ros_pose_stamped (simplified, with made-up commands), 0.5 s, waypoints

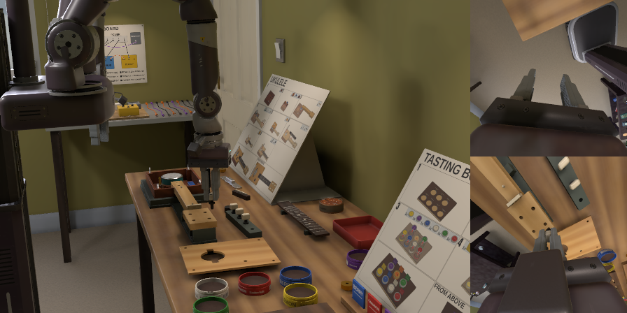R 348 -248 116, 0 0 -100, 91 -41 1, 11. L 128 408 137, 0 0 -100, -54 -84 0, 50. Base. Camera 40 -1588 549, 26 94 -24, 96 -27 -3
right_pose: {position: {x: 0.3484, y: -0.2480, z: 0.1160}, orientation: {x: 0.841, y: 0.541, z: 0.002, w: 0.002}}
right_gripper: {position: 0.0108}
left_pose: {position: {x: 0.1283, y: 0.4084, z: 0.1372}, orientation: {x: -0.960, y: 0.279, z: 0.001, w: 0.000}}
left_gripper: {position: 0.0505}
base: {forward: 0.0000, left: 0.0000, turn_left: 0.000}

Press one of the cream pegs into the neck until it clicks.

right_pose: {position: {x: 0.3025, y: -0.2444, z: 0.1028}, orientation: {x: 0.713, y: 0.701, z: -0.002, w: 0.000}}
right_gripper: {position: 0.0000}
left_pose: {position: {x: 0.1275, y: 0.4086, z: 0.1372}, orientation: {x: -0.960, y: 0.279, z: 0.001, w: 0.000}}
base: {forward: 0.0000, left: 0.0001, turn_left: 0.000}
